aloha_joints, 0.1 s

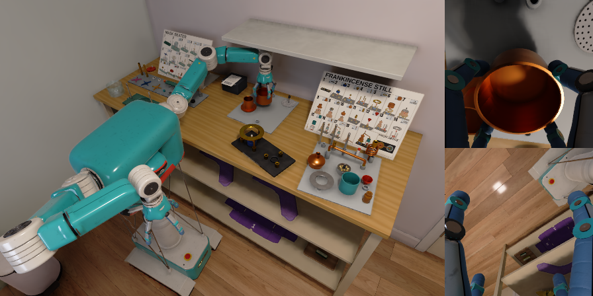R joints 121 75 -87 122 -58 88 159, 354 -222 1031, 0 0 -100, 0 100 0, 126, tips 0 -73 123, 72 0 123, 0 72 123, -72 0 123. L joints 61 113 -67 76 -69 87 27, 323 701 955, 0 1 -100, 68 73 0, 85, tips 0 49 123, 49 0 123, 0 -49 123, -49 0 123. Torso joints 342. Base. Camera 795 -503 1798, -39 60 -70, 87 48 -8
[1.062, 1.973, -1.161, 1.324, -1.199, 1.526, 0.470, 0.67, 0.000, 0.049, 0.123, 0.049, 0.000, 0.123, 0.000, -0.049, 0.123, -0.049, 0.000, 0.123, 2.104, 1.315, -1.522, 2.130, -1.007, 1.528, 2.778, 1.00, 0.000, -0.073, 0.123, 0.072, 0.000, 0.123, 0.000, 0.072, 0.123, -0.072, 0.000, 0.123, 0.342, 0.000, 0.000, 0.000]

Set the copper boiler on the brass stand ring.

[1.088, 1.966, -1.098, 1.475, -1.223, 1.552, 0.647, 0.56, 0.000, 0.039, 0.123, 0.029, 0.000, 0.121, 0.000, -0.030, 0.121, -0.029, 0.000, 0.121, 2.104, 1.316, -1.522, 2.130, -1.007, 1.528, 2.777, 1.00, 0.000, -0.073, 0.123, 0.072, 0.000, 0.123, 0.000, 0.072, 0.123, -0.072, 0.000, 0.123, 0.342, 0.000, 0.000, 0.000]
